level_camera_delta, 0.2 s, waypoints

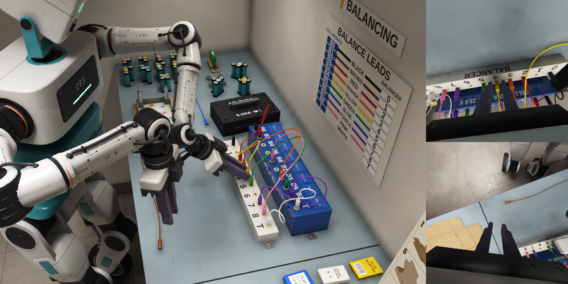R -100 789 705, 9 100 -2, 25 0 97, 24. L 98 925 998, 70 69 19, -24 -3 97, 24. Base. Camera 982, 0 63 78, 100 0 0

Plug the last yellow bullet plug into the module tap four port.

R501500501 L500500500501499500500 B499500500
